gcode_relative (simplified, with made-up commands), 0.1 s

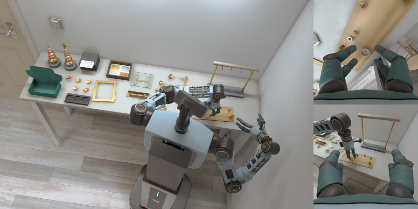R 332 -331 272, 76 56 -34, 59 -81 0, 112, tips 19 -66 131, 19 66 131, -19 66 131, -19 -66 131. L 436 -120 70, 1 -1 -100, -62 -78 1, 40, tips 19 28 131, 19 -28 131, -19 -28 131, -19 28 131. Base. Camera -602 -61 1608, 51 15 -85, 38 -92 6

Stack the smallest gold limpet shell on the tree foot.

T2 G91 G1 X0.6 Y1.6 Z-0.3 A0.1 B0.2 C5.4 S40.3
